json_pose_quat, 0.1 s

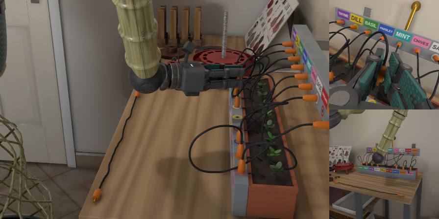R 803 -255 204, 99 6 -8, 7 -100 0, 13. Base. Camera 494 -1295 642, 11 89 -45, 99 -12 0
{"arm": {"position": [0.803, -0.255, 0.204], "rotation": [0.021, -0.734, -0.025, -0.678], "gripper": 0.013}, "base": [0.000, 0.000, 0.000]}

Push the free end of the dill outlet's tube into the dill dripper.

{"arm": {"position": [0.805, -0.256, 0.164], "rotation": [0.015, -0.718, -0.016, -0.696], "gripper": 0.000}}
